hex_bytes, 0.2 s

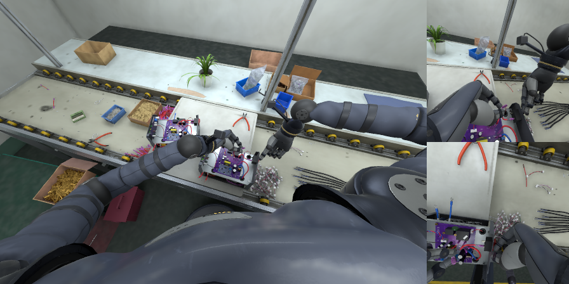R 196 524 236, -60 54 -59, 42 84 35, 0, tips 15 38 124, 16 56 126, 6 44 74, -10 40 66, -21 39 60. L 105 498 261, 74 64 -22, -22 -9 -97, 0, tips 15 -41 124, 16 -56 125, 7 -45 63, -10 -42 56, -22 -41 51. Base. Head -13 60. Camera 730, 0 86 51, 100 0 0

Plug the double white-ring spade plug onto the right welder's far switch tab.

800800800800800800FFF8008008008008008008008008008008008008008008008027D78527DA633885FF7800800800800800800800800800800800800800800800800800800800800
